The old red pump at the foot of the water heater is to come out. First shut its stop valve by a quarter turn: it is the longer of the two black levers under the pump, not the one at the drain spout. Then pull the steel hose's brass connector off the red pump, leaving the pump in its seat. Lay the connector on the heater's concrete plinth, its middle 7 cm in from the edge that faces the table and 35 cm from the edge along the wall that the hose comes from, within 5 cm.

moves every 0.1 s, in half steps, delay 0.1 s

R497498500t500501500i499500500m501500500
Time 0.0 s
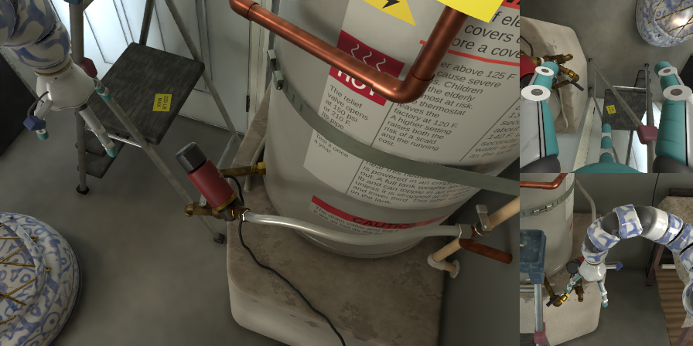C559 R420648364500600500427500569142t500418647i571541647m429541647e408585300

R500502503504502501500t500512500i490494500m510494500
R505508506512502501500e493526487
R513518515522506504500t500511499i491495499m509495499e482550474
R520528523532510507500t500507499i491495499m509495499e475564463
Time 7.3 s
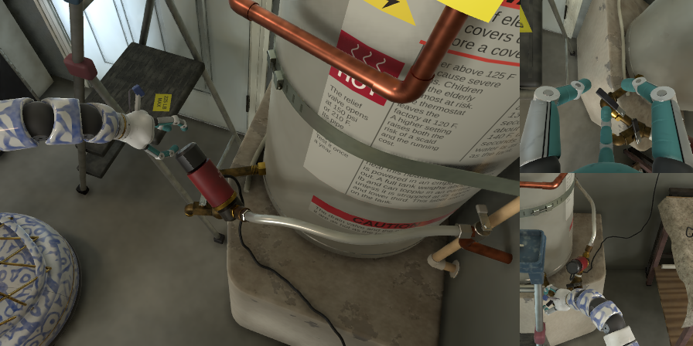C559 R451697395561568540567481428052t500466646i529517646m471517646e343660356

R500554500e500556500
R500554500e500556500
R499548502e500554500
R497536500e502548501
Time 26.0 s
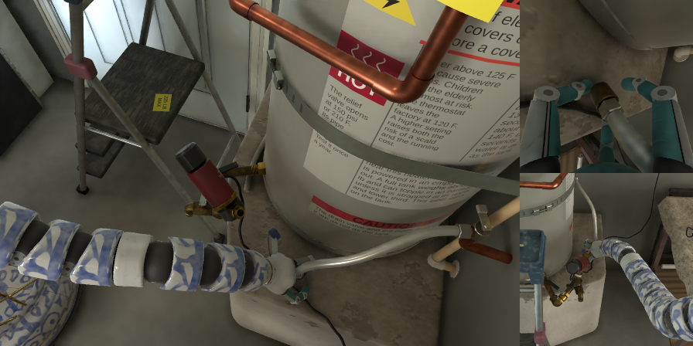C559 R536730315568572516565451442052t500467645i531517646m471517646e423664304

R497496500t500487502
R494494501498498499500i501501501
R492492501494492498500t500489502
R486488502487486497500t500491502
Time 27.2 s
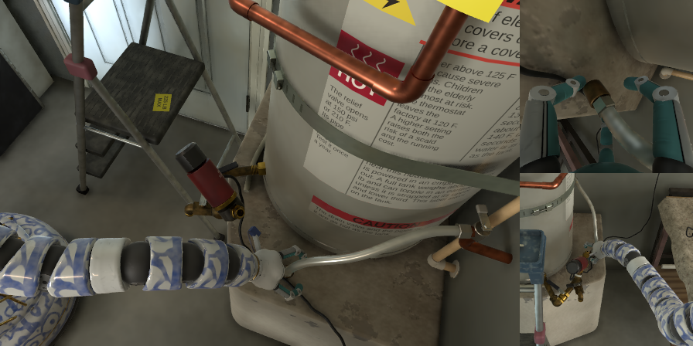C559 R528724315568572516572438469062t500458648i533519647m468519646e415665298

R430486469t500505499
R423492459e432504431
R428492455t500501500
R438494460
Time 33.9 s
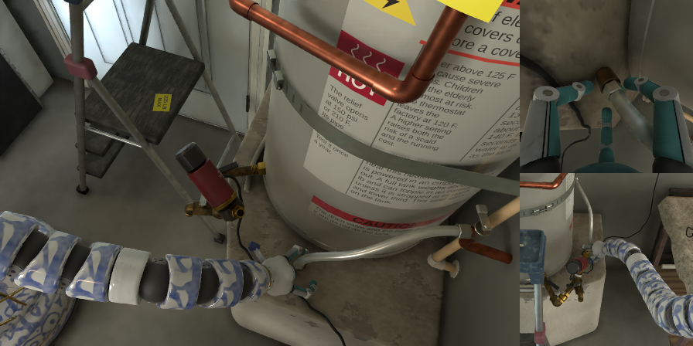C559 R535730317568568530571429500053t500470644i532519647m469519647e423666299

R493502500t500478504
R493500500t500477504
R493500500t500477504
R493500500t500477504
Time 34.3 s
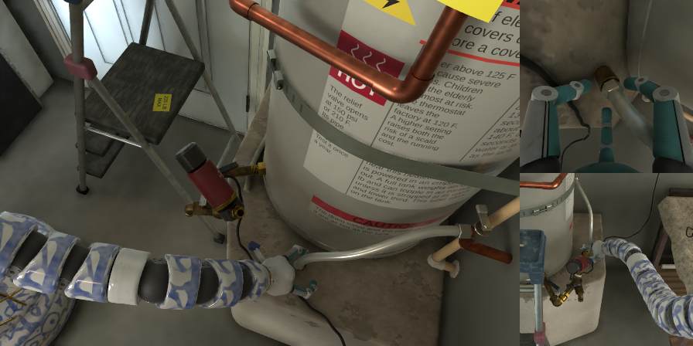C559 R535729317568567530571429500056t500467645i532519647m468519647e423666299

R494500501t500477503
R494498501t500477503
R494498501t500478502
R494498501
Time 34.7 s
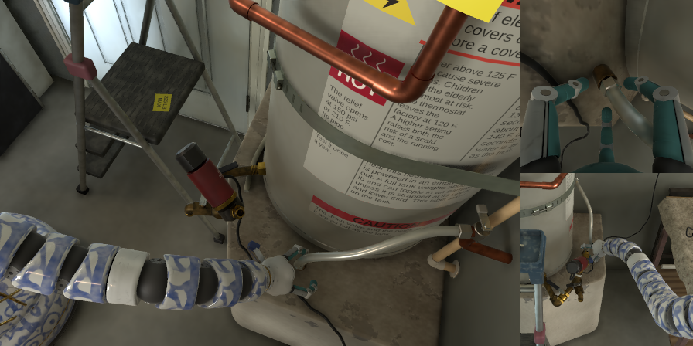C559 R535728317568567530571429500059t500463647i532519647m468519647e422665298

R493498502t500480501
R492496501
R486494499t500484501
R480490497t500487501
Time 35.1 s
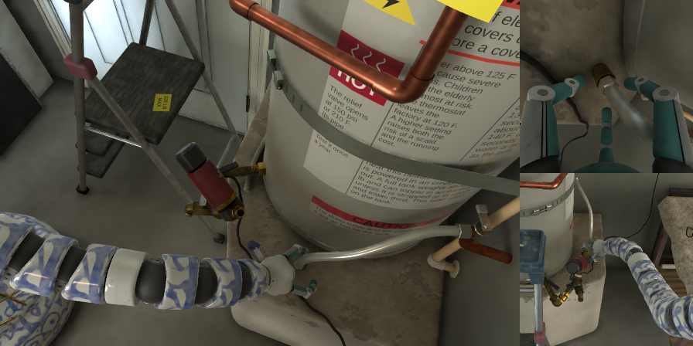C559 R535726317568568530571429500062t500457647i532519647m468519647e422665298

R474490495t500490501
R464490490t500495501
R454488488t500499500
R444484487t500502500
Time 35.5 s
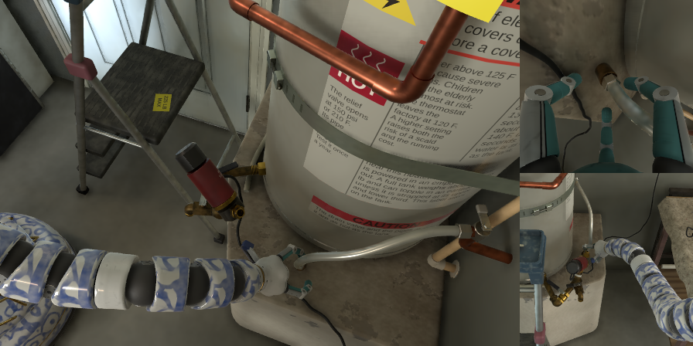C559 R531725316567568530571430500066t500451648i532519647m468519647e418666295

R437484487t500508499
R431488482t500511499
R433484482t500510499
R439480474
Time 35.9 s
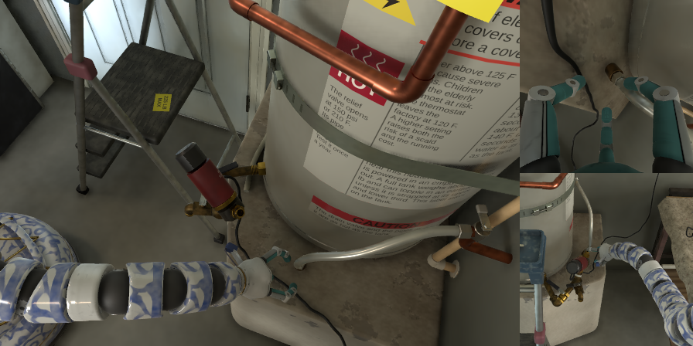C559 R521723313567568529571430500061t500459647i532519647m468519647e408668288

R455464463
R473452449e476476446
R488444443
R496450446
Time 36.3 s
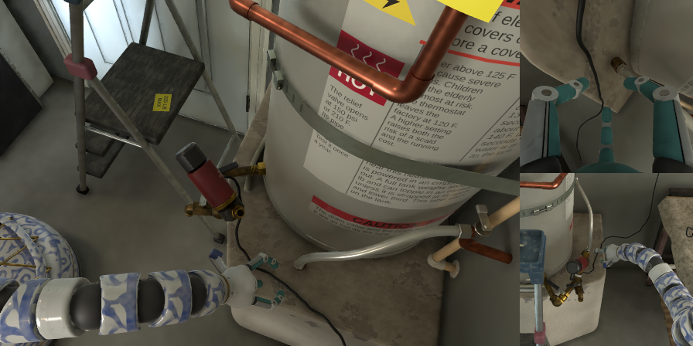C559 R514717307568568529571429500059t500463647i532519647m468519647e400667280

R498460456
R499476472
R500486487
hold
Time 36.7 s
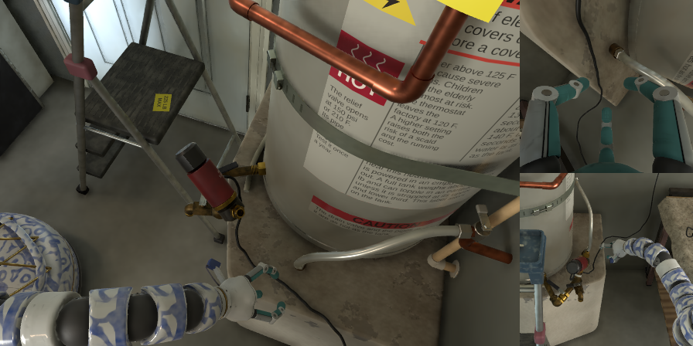C559 R514711300567568530571430500059t500463647i532519647m468519647e399663274

hold
hold
hold
hold
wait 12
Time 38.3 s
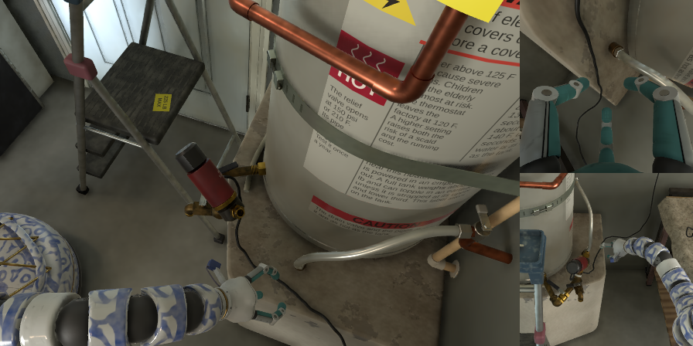C559 R514711300567568530571430500059t500463647i532519647m468519647e400663274

hold
hold
hold
hold
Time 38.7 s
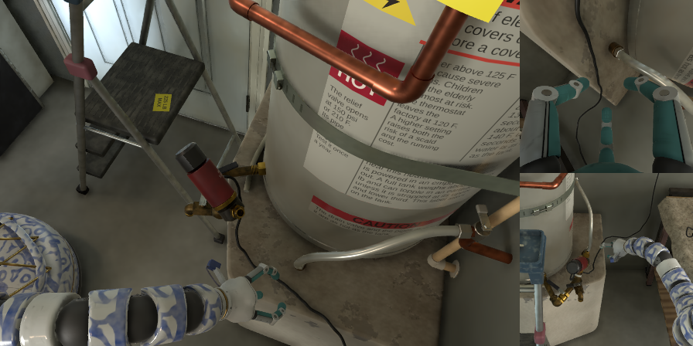C559 R514711300567568530571430500059t500463647i532519647m468519647e399663274

hold
hold
hold
hold
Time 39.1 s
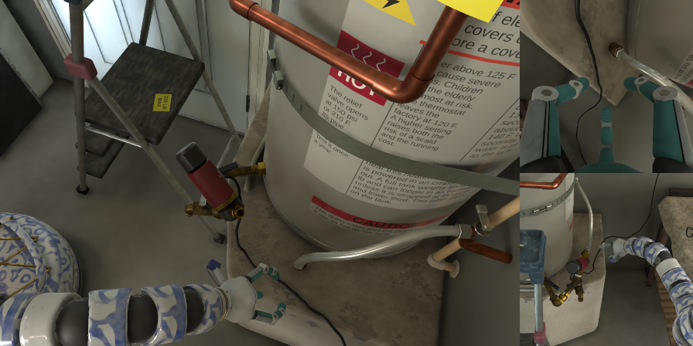C559 R514711300567568530571430500059t500463647i532519647m468519647e400663274

done
